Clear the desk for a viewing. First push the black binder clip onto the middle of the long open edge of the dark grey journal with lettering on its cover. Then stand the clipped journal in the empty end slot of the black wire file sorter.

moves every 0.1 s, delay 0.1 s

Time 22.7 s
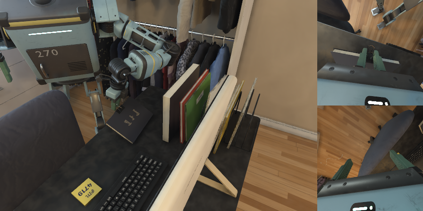C538 R364591399501600500596499527110e290555411 L449654448478597509542500591020e512610499

L518479475497505492500
L520480476495504490500
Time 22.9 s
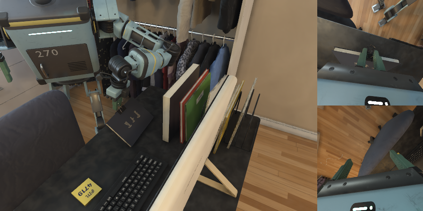C538 R364591399501600500596499527110e290555411 L453649442483598509545500589020e511609495

L523481478494502488500e501485488
L525482481493501486500e503480490
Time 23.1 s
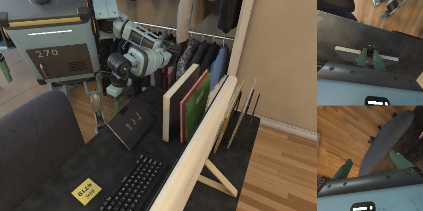C538 R364591399501600500596499527110e290555411 L459644436494600503548500588020e511606492

L524485483492501485500e505479493
L523489486492501485500e504484495
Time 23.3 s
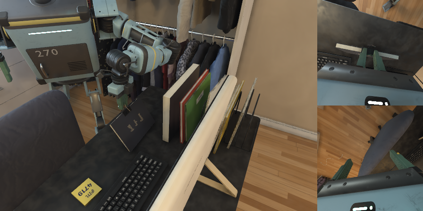C538 R364591399501600500596499527110e290555411 L463641433502600499548500588020e512601490

L521491488492500484500e503486496
L520493489492500484500e503485496
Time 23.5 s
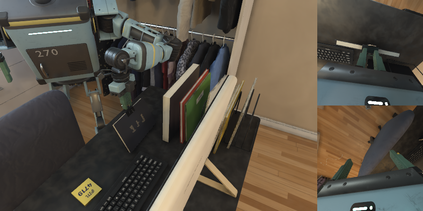C538 R364591399501600500596499527110e290555411 L469639430516598491549500587020e513598489

L520495489492500484500e502489497
L519496490492500485500
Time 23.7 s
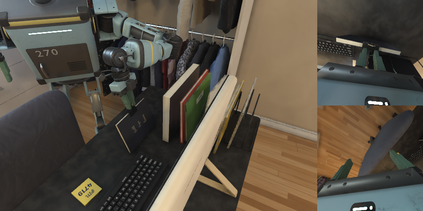C538 R364591399501600500596499527110e290555411 L473638427528595485549500587020e513595489

L518497491492500484500
L517498492492500485500
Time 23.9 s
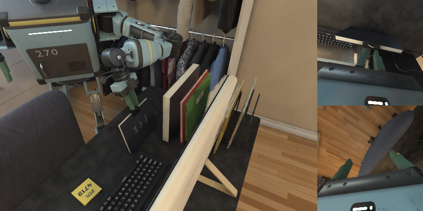C538 R364591399501600500596499527110e290555411 L476637425536591480549500587020e513595488

L513499493494500488500
L509500495496499491500
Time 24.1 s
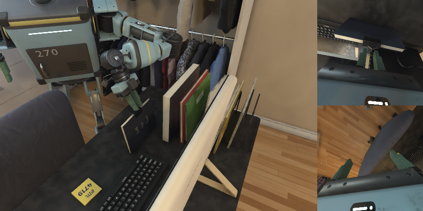C538 R364591399501600500596499527110e290555411 L480637424545586475549500587020e513595488

L505500498497500495500
hold
